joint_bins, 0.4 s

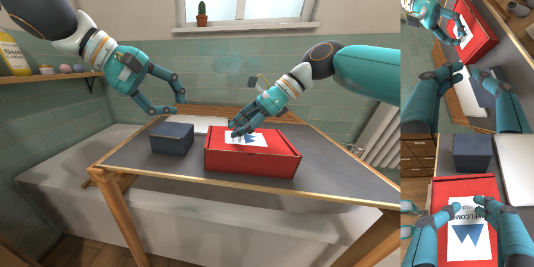R joints 56 37 -30 81 82 -74 40, 557 -73 110, 11 65 -75, 99 -12 4, 23, tips 0 -20 146, 12 19 147, -12 21 147. L joints 121 65 -129 112 34 4 77, 518 90 195, 38 -66 -65, -45 48 -75, 14, tips 0 16 146, 12 -15 147, -12 -15 146. Torso joints 470. Base. Head 4 27. Camera 199 6 280, 89 6 -46, 7 -100 0

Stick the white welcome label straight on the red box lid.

124 127 125 144 121 131 142 48 128 128 128 128 128 128 128 126 128 128 128 128 128 128 128 128 29 128 128 128 128 128 128 128 128 128 128 128 128 128 128 128
